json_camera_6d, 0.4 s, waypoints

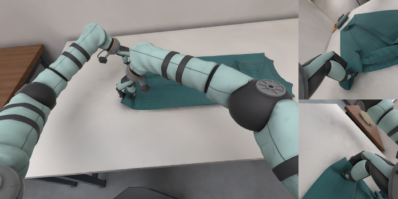R -75 -9 559, 19 58 79, -98 1 22, 5, tips 12 33 102, 20 49 104, 3 53 104. L -73 -152 661, 16 55 82, -96 28 0, 2, tips 12 -33 103, 14 -48 105, 4 -47 104. Base. Head 18 42. Camera 1269, -7 -58 -81
{"right": {"position": [-0.075, -0.009, 0.559], "rotation": [-0.119, 0.816, -0.566, -0.975, 0.011, 0.222], "gripper": 0.005, "thumb": [0.012, 0.033, 0.102], "index": [0.020, 0.049, 0.104], "middle": [0.003, 0.053, 0.104]}, "left": {"position": [-0.073, -0.152, 0.661], "rotation": [0.228, 0.787, -0.574, -0.961, 0.276, -0.003], "gripper": 0.002, "thumb": [0.012, -0.033, 0.103], "index": [0.014, -0.048, 0.105], "middle": [0.004, -0.047, 0.104]}, "base": [0.000, 0.000, 0.000], "head": [0.315, 0.733]}

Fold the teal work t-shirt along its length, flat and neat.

{"right": {"position": [-0.075, -0.009, 0.559], "rotation": [-0.119, 0.816, -0.566, -0.975, 0.011, 0.222], "gripper": 0.040, "thumb": [0.013, 0.013, 0.104], "index": [0.018, 0.066, 0.105], "middle": [0.004, 0.066, 0.105]}, "left": {"position": [-0.073, -0.152, 0.661], "rotation": [0.228, 0.787, -0.574, -0.961, 0.276, -0.004], "gripper": 0.000, "thumb": [0.016, -0.058, 0.090], "index": [0.017, -0.030, 0.097], "middle": [0.004, -0.039, 0.100]}, "base": [0.000, 0.000, 0.000], "head": [0.315, 0.733]}
